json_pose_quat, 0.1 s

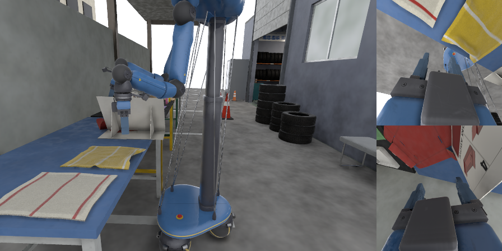R 549 -69 1083, 42 -41 -81, 2 89 -45, 80. L 318 496 992, 0 0 -100, 26 -96 0, 50. Base. Camera 85 1308 1232, -4 -97 -26, -100 3 3
{"right": {"position": [0.549, -0.069, 1.083], "rotation": [0.212, -0.039, 0.950, -0.227], "gripper": 0.080}, "left": {"position": [0.318, 0.496, 0.992], "rotation": [0.001, -0.991, -0.134, 0.002], "gripper": 0.050}, "base": [0.000, 0.000, 0.000]}

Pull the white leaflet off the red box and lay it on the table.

{"right": {"position": [0.528, -0.037, 1.116], "rotation": [0.244, -0.062, 0.937, -0.241]}}
